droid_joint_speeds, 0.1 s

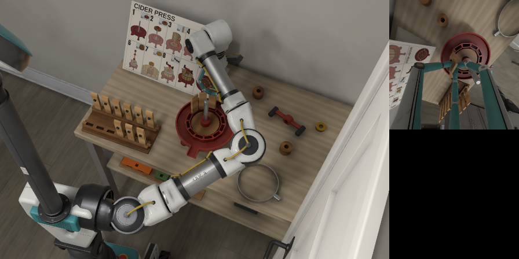R joints 114 52 -90 93 105 -106 -126, 598 -327 212, -5 2 -100, -98 19 5, 2, tips 0 -11 198, 4 5 198, -2 5 199. Torso joints 298. Base. Camera -350 -495 1595, 49 12 -87, 23 -97 -1

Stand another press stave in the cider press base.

[-0.04, 0.01, -0.01, 0.02, -0.02, 0.01, 0.00, 0.59, 0.000, 0.000, 0.000, 0.000, 0.000, 0.000, 0.000, 0.000, 0.000, 0.000, 0.000, 0.000, 0.00]
